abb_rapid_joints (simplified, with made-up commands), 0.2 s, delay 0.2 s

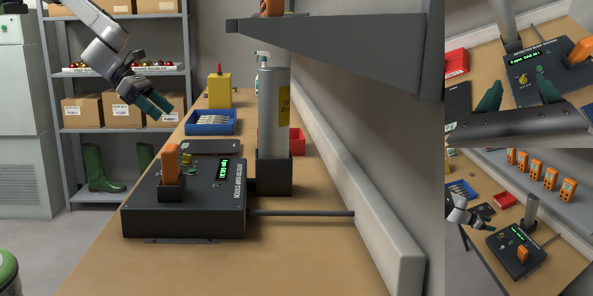R joints -120 115 118 113 -45 -13 110, 559 493 213, 64 43 -64, 56 -83 0, 70. Torso joints 498. Camera 1489 -92 434, -73 62 -29, 65 76 -3
MoveAbsJ [-120.3,115.2,118.5,112.7,-45.2,-13.0,110.3], v10, fine, tool0;
g_MoveTo 69.8;
Set_torso [497.9];

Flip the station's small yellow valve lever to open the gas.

MoveAbsJ [-120.9,115.3,117.7,113.5,-45.4,-14.2,109.9], v20, fine, tool0;
